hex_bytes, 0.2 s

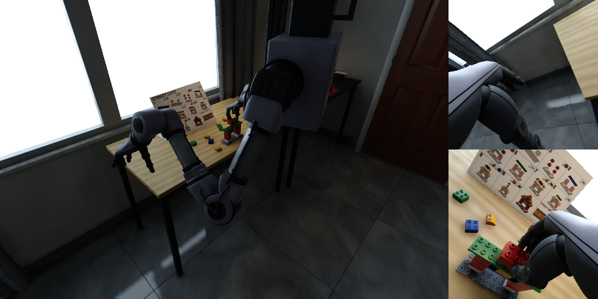R 44 652 1312, 0 100 0, -75 0 67, 25, tips 15 27 124, 22 67 125, 5 67 125, -12 43 56, -28 40 51. L -309 502 666, 0 100 0, 90 0 -43, 96, tips 15 12 123, 26 -105 124, 5 -106 125, -16 -106 122, -40 -102 103. Base. Camera 789, -1 55 83, 100 1 0

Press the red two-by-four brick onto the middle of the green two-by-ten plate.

800800800800800800E4C80080080080080080080080080080080080080080080080080080080080080000080080080080080080080080080080080080080080080080780A808
